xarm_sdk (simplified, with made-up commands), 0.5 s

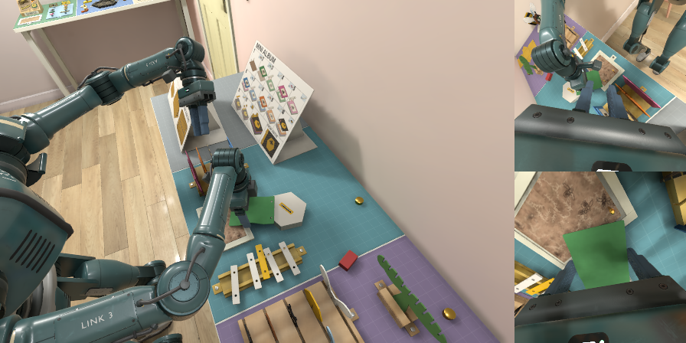R 546 11 30, 11 -6 -99, 46 89 0, 91. L 495 167 233, -21 -66 -72, -49 71 -51, 26. Base. Camera 434 -433 711, 22 62 -75, 91 -40 -7
right.set_servo_cartesian([546.0, 11.1, 29.8, -179.8, 7.4, 152.6])
right.set_gripper_position(704)
left.set_servo_cartesian([495.2, 166.8, 232.9, -144.9, -28.0, -164.0])
left.set_gripper_position(203)
base.move(0.0, 0.0, 0.0)

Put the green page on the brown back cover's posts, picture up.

right.set_servo_cartesian([545.9, 11.1, 43.5, -179.8, 7.4, 152.6])
right.set_gripper_position(702)
base.move(-0.1, 0.0, 0.0)
